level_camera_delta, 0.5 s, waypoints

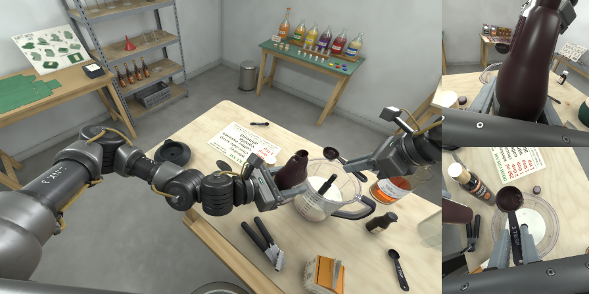R 341 406 293, -32 88 35, 76 1 65, 17. L 189 425 262, 94 17 28, 28 1 -96, 52. Base. Head 5 49. Camera 693, 0 75 66, 100 0 0

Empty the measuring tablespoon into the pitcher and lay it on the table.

R515514516500496500496 L500499500500500500495 B500500500
